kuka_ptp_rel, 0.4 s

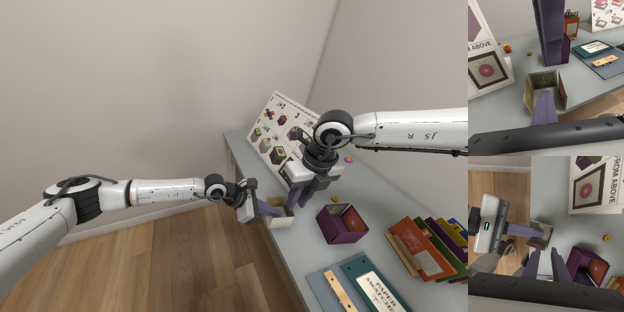R joints 110 34 -116 106 -77 71 46, 437 -141 898, -1 2 -100, 34 -94 -2, 26. L joints 61 28 -89 95 -99 29 -22, 453 -102 804, 13 -78 -62, -99 -17 0, 0. Torso joints 338. Base. Camera 154 11 1315, 75 10 -65, 13 -99 0

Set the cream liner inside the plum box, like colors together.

R: PTP_REL {A1 0.29, A2 0.22, A3 -0.33, A4 -0.07, A5 0.11, A6 -0.24, A7 7.91}
